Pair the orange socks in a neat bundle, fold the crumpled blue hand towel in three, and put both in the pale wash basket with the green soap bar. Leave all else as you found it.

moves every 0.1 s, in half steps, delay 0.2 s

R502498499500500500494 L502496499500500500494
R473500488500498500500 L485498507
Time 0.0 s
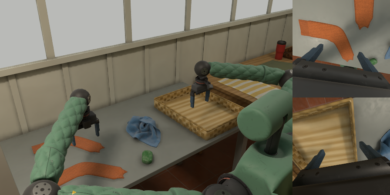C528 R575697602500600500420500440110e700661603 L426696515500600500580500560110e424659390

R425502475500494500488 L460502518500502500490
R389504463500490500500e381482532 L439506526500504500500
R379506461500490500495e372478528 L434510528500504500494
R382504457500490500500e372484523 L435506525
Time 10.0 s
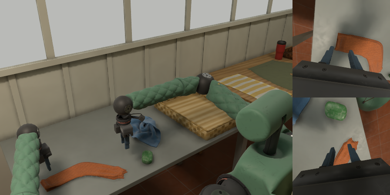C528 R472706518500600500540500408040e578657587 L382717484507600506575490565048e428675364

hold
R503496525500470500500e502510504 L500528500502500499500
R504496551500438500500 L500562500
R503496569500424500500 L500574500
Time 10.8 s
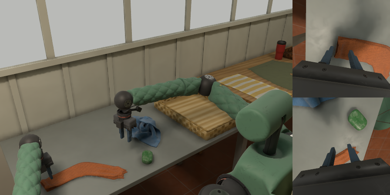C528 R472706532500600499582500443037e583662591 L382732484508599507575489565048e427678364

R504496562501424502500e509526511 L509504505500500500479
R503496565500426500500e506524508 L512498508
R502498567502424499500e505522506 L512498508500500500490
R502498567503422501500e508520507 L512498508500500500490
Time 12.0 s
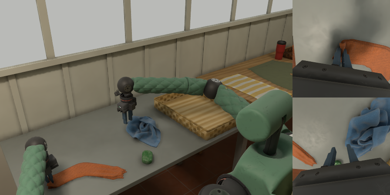C528 R472706572501600500553500585034e594671599 L386735487508599507575490565006e427679365

L560416510493518510500
L564426510493518510500
L568440513495520509500
L575448516497528512500
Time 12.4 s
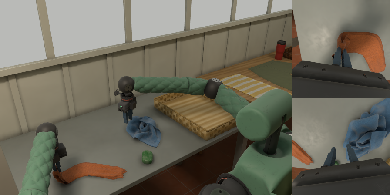C528 R472706573500600500550500587034e595671600 L397719490502600502583497555006e427675366

R502496499 L584456517498536514500e498480519
L591466516500538515500
L597474520501540517500
L592486519501538517500
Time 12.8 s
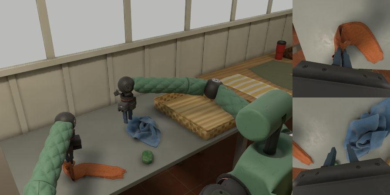C528 R472706573500600500550500586034e595671600 L413710493493600501593506536006e427671367

L590496518501538517500
L582506516500532515500e496490524
L577514515500526513500
L572524513500520513500
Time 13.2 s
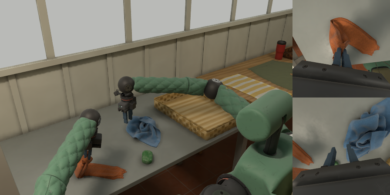C528 R472706573500600500550500586034e595671599 L432708497481598505598518510006e427669370

L566534514500516513500
L558542511500512513500
L555546510500512513500
L552548509500512513500
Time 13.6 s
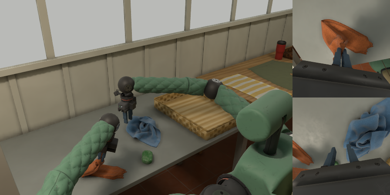C528 R472706573500600500550500586034e594671599 L446715500472596508596528496006e426668375

L553548511500512513500e490502542
L553548511500514513500e492500545
L551544510500512513500
L533528505500508509500
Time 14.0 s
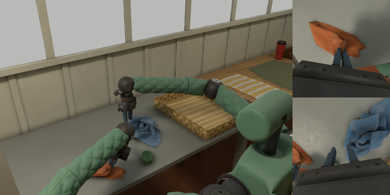C528 R472706573500600500550500586034e594671599 L456725503464593510592538488006e424669382

hold
hold
hold
hold
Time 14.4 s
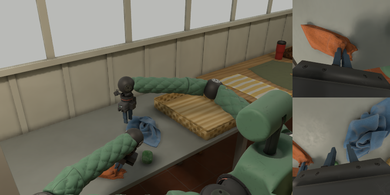C528 R472706573500600500550500586034e594671599 L461731504459591512589542483006e423669388

hold
L503498501
R504496500
L502498499
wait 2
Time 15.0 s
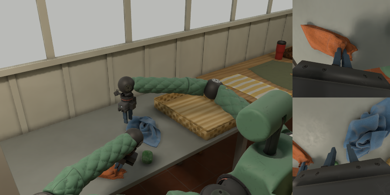C528 R472706573500600500550500586034e594671599 L461731504459591512589542483006e423669388

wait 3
L504496498500500500511
L504496498500500500527
L506496499
L508492499
